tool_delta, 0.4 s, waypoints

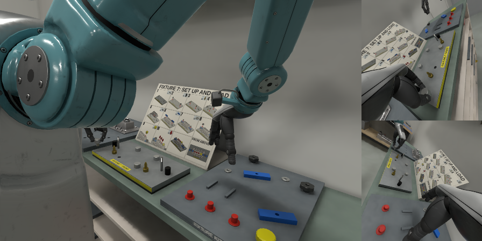R 111 200 489, 0 100 0, -21 0 98, 96, tips 15 -12 123, 21 106 124, 4 106 125. L -309 281 753, 0 100 0, -98 0 -19, 7, tips 15 -31 124, 15 -62 125, 7 -45 63. Base. Camera 355, 1 25 97, 100 -4 0

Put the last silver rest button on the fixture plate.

R500500500 L562436505501501513493t501487496i502512496m500500500 B500500500
